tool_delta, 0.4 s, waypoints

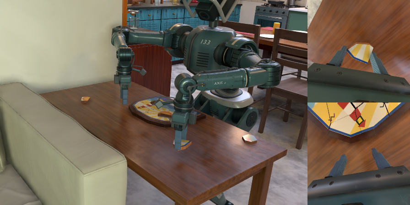R -113 548 1474, 0 100 -1, 20 -1 -98, 70. L 118 541 1056, 0 100 0, 33 0 94, 65. Base. Camera 605, 2 35 93, 100 -5 0

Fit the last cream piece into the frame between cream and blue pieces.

R407425500500500519500 L554653499500501519494 B500500500
